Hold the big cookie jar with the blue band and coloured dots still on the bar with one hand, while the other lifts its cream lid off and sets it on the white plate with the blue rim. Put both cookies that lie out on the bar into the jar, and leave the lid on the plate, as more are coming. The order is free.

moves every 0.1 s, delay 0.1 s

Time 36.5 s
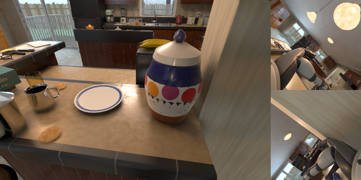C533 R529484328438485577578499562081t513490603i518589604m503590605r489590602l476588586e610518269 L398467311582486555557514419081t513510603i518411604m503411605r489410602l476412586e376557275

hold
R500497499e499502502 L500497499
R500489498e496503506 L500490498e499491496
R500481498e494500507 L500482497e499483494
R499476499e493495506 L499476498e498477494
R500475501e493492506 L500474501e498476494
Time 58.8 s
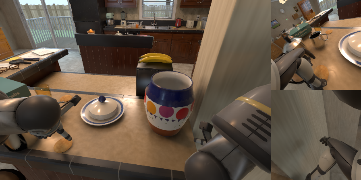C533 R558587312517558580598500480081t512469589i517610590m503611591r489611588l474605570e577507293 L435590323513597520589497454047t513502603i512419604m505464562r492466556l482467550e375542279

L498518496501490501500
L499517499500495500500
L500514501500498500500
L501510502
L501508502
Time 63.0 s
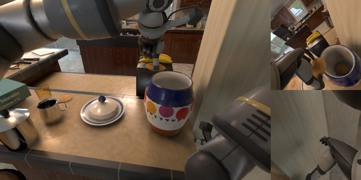C533 R558587312517558580598500480081t512469589i517610590m503611591r489611588l474605570e577508293 L514540343504600494491495401033t513492593i513429594m506462553r491465547l482465542e432514316

L527504504498509502500
L517503502499505501500
L508502501
hold
hold
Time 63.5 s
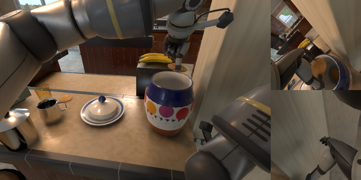C533 R558587312517558580598500480081t512469589i517610590m503611591r489611588l474605570e577508293 L527541344498600491477491403033t513492593i513429594m506462553r491465547l482465542e445514318

hold
hold
L500507500
L500515500
L499520501500501500500e497508502
L499522501e497509502
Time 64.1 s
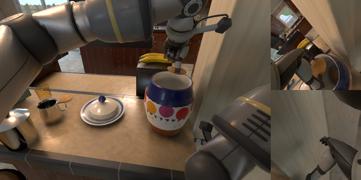C533 R558587312517558580598500480081t512469589i517610590m503611591r489611588l474605570e577508294 L527544345498600492477491403033t513492593i513429594m506462553r491465547l482465542e445516318

L499522500e497510502
L500523499e498511502
L500523499
L500523500499500500500
L500523499497500501500
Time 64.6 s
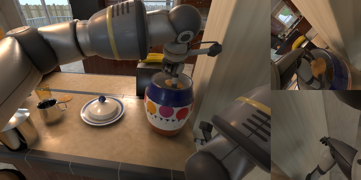C533 R558587312517558580598500480081t512469589i517610590m503611591r489611588l474605570e577508294 L527557345498600492476491403033t513492593i513429594m506462553r491465547l482465542e443522319

L500525499495500501500
L501531501493500502500
L502533503491500503500
L501532502490500503500
L500529501491500502500e506513501
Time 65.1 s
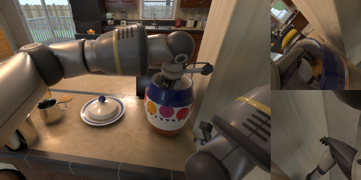C533 R558587312517558580598500480081t512469589i517610590m503611591r489611588l474605570e577508293 L527571344495598481477481405033t513492593i513429594m506462553r491465547l482465542e444530320

L499523501493500501500
L500516501495500501500
L500508500
hold
Lt501495500i500506498r500499500
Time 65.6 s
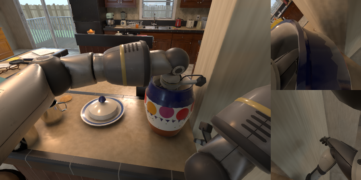C533 R558588312517558580598500480081t512469589i517610590m503611591r489611588l474605570e577508294 L527583344493595470477469408033t513492593i513429594m506462553r491465547l482465542e446536320

L500500500
Lt501496500i500505499
Lt500498499i501501500
Lt499500500i500499501r500501500
Li500499502
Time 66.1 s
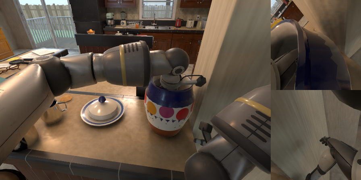C533 R558587312517558580598500480081t512469589i517610590m503611591r489611588l474605570e577508294 L527583344493595470477469408033t514492593i512430593m506462553r491464547l482465542e446536320

Lt500502502i500498503
Lt499502503
Lt500506506i500495505m500501504r500500503l500501503
Lt499508508i500494508m500500505r500501503
Lt500507507i500496506m500500505r500501506l500502505
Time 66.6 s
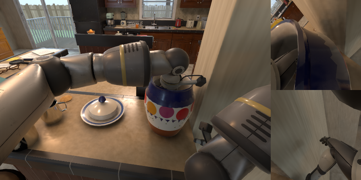C533 R558587312517558580598500480081t512469589i517610590m503611591r489611588l474605570e577508294 L527583344493595470477469408038t513495596i513426597m506463554r492465548l482465543e446536321

Li500497503m500500505l500501502
Lm500501504r500500502
Lr500500502l501500501
Lm500500502
hold
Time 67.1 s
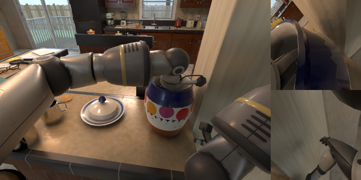C533 R558587312517558580598500480081t512469589i517610590m503611591r489611588l474605570e577508294 L527583344493595470477469408047t513501603i512420603m506464561r492466553l482467547e446536321

L500498500r500500502l500500501
L500491500503500499500l500500501
L500481499506500499500l500500501
L500472498508500498500l500500502
L500467498509500497500
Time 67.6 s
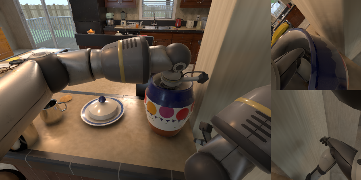C533 R558587312517558580598500480081t512469589i517610590m503611591r489611588l474605570e577508294 L527577344494597476477475406047t513502603i512420603m506463562r492466556l482467549e445534320

L499465499510500498500
L499465500509500498500e495477497
L500465500506500498500e498478497
L501465501503500499500
L501465501502500500500
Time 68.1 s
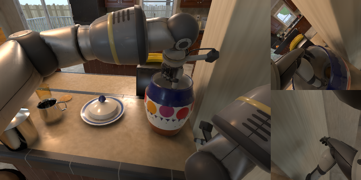C533 R558587312517558580598500480081t512469589i517610590m503611591r489611588l474605570e577508294 L527557344498600491476491403047t513502603i512420603m506463562r492466556l482467550e443523320

L499466501501499500500
L492468504500496500500
L484472509501490501500
L469482517502481502500
L457492524503473502500e482491496
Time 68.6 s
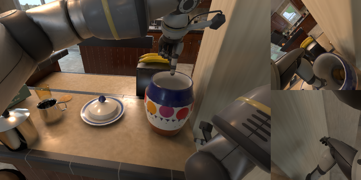C533 R558587312517558580598500480081t512469589i517610590m503611591r489611588l474605570e577508294 L522541348498600493487493401047t513502603i512420603m506463562r492466556l482467550e443514318

L452500527503469502500e482492496
L454505526503468503500e486487494
L456508524503469503500e488481492
L456510523504469502500e489482492
L455512521504469501500e491484492
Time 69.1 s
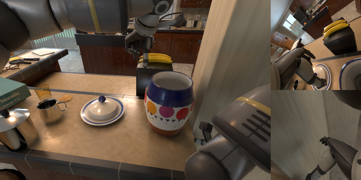C533 R558587312517558580598500480081t512469589i517610590m503611591r489611588l474605570e577508294 L497542362497600497544499410047t513502603i512420603m506463562r492466556l482467550e434508315

L453514521505469500500e492490494
L452516522506469500500e490500498
L451519523506469499500e491502499
L448522525506469498500e490506500
L447523526507470497500e489514502
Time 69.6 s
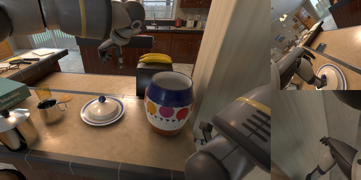C533 R558587312517558580598500480081t512469589i517610590m503611591r489611588l474605570e577508294 L471551374498600505587505450047t513502603i512420603m506463562r492466556l482467550e429504312

L447526526508471497500e490519504
L447527525509471498500
L449526520509470499500
L451526514509470499500
L454524507509470500500
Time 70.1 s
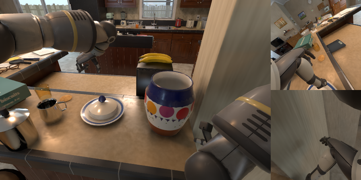C533 R558587312517558580598500480081t512469589i517610590m503611591r489611588l474605570e577508293 L442565388495598519600504506047t513502603i512420603m506463562r492466556l482467550e424514314

L457523500508470501500e496516502
L460525495508470502500
L463527492507471503500
L468528492506475503500
L475526494504481502500
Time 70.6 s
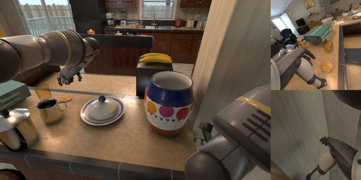C533 R558587312517558580598500480081t512469589i517610590m503611591r489611588l474605570e577508293 L419579387479594527581501558047t513502603i512420603m506463562r492466556l482467550e422525316

L483520495503487501500
L489513497502492501500
L495506498501496500500
L499502499500499500500
hold
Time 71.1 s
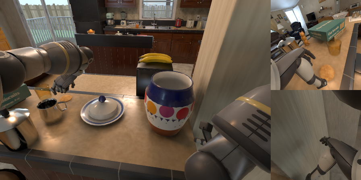C533 R558587312517558580598500480081t512469589i517610590m503611591r489611588l474605570e577508293 L412587385473593526569500572047t513502603i512420603m506463562r492466556l482467550e421532316

hold
L498506502
L496514504
L495521505
L494524506
L495520505
